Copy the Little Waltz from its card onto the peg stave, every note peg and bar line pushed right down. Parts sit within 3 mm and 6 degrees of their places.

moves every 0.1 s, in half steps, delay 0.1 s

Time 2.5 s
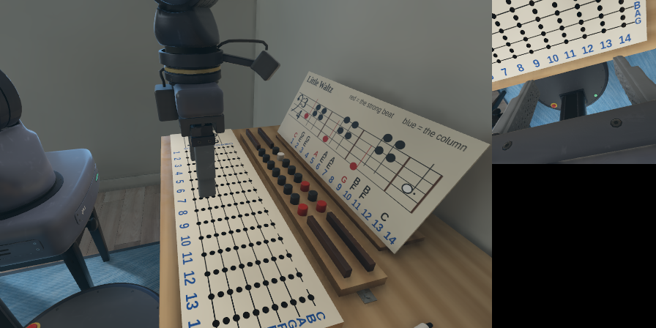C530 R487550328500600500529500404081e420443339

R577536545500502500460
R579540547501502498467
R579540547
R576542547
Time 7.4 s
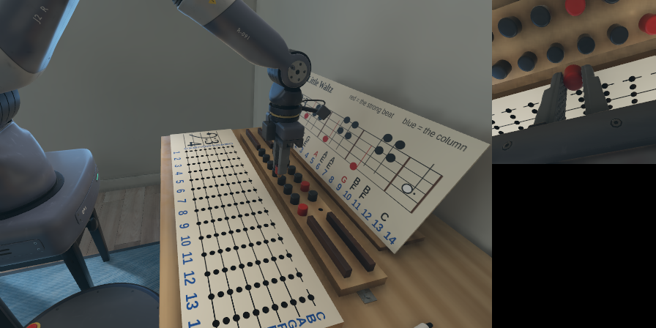C530 R519582385500600499527499404020e458469366

R417502574
R419500573
R417500574
R419500573
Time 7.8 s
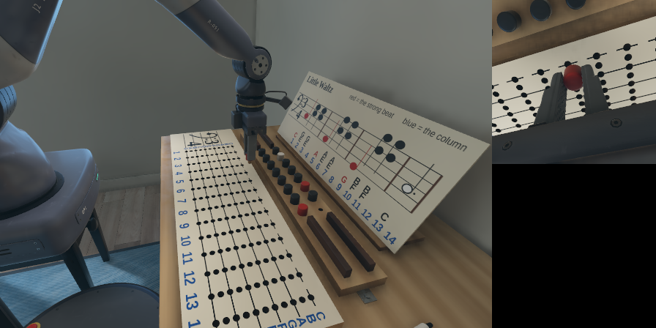C530 R501582402500600499527499404020e449464374

R419502573
R417500574
R419500573
R421502570
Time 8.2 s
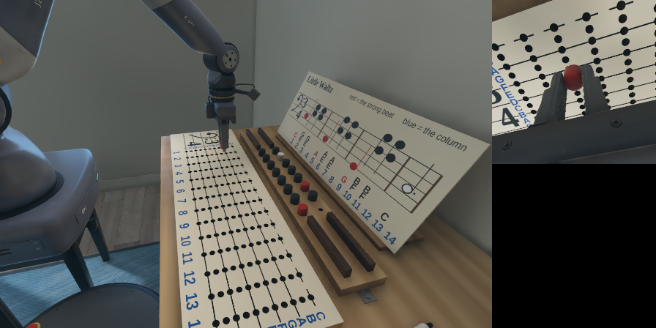C530 R482582419500600499527499404020e439462383

R428508565
R440514554
R461528533
R477540517
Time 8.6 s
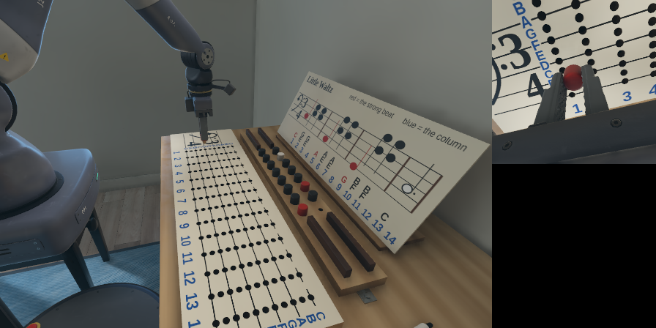C530 R467583433500600499527499404020e432462390

R492528506
R497510500
hold
hold
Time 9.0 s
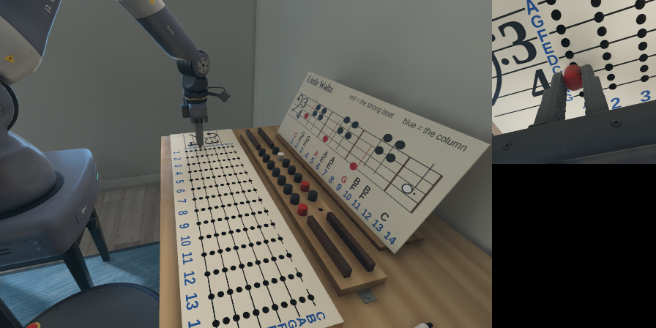C530 R464589435500600499527500404020e432465394

hold
hold
R501500498
hold
hold
R500502497
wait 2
